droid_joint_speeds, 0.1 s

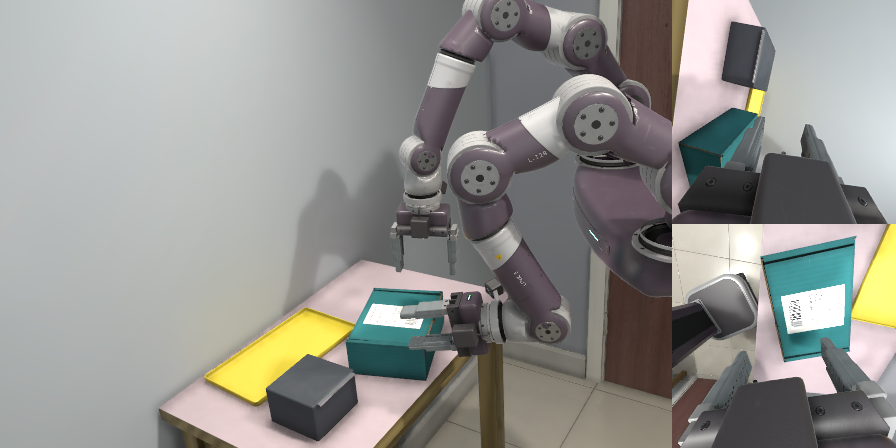R joints -19 33 20 101 0 25 -59, 429 -64 179, 2 0 -100, 98 -20 2, 94. L joints -4 55 47 106 -10 -108 85, 456 128 161, 96 -22 -17, 17 -4 99, 50. Torso joints 808. Base. Camera 410 1091 777, 15 -91 -39, -99 -11 -12

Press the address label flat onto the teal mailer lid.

[0.03, -0.34, -0.05, 0.23, 0.00, 0.17, -0.03, 0.00, 0.00, 0.00, 0.00, 0.00, 0.00, 0.01, 0.00, 0.47, 0.000, 0.000, 0.000, 0.00]
